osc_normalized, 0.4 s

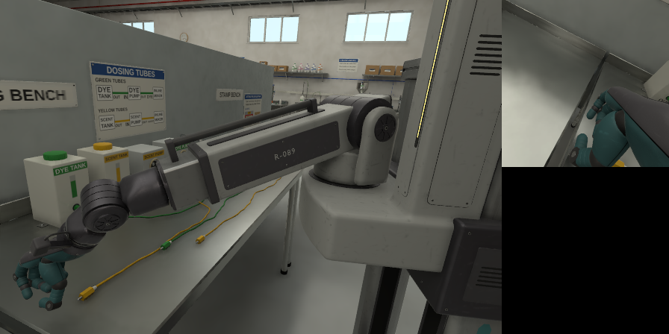R 613 284 51, 7 25 -97, 96 -29 0, 13, tips 17 26 104, 17 70 105, 6 36 87, -8 31 78, -18 32 70. Base. Camera 212 654 443, 9 -96 -27, -99 -11 6

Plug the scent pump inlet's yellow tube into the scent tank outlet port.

[-0.003, -0.011, 0.006, 0.000, 0.000, 0.000, 0.74, 0.000, 0.000, 0.000, 0.000, 0.000, 0.000, 0.000, 0.000, 0.000, 0.000, 0.000, 0.000, 0.000, 0.000, 0.000, -0.139, -0.388, -0.003]
